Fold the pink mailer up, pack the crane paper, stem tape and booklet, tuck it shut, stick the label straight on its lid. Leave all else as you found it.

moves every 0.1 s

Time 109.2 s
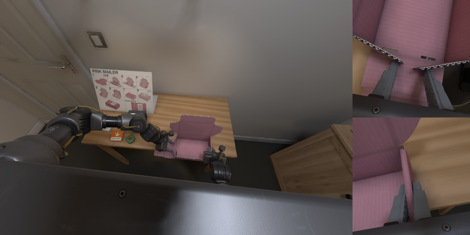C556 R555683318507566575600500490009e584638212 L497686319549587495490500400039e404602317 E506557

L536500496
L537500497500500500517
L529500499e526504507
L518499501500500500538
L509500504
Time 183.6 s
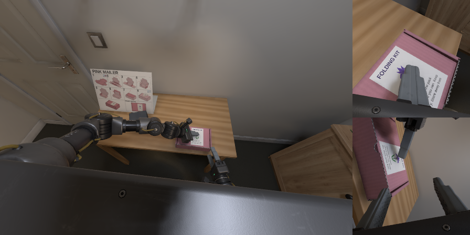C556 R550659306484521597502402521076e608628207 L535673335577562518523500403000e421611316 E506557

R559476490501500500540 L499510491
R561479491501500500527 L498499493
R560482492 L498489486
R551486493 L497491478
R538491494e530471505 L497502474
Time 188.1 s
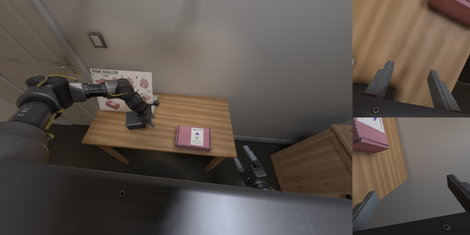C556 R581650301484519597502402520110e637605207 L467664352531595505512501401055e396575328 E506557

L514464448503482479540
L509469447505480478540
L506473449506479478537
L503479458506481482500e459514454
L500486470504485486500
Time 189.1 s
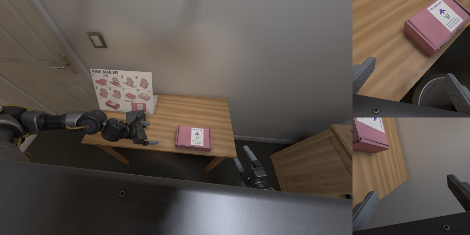C556 R581650301484520597502402520110e637605206 L471650327556577530547500412110e368582302 E506557

hold
hold
L499500499
hold
hold
L500500500
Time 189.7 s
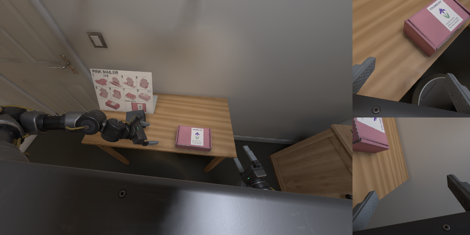C556 R581650301484520597502402520110e637605206 L471650326556577530547500412110e368582302 E506557

hold
hold
hold
hold
hold
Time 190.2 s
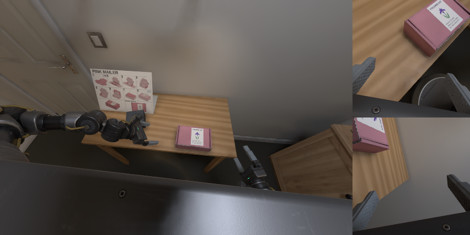C556 R581650301484520597502402520110e637605206 L471650326556577530547500412110e368582302 E506557

done
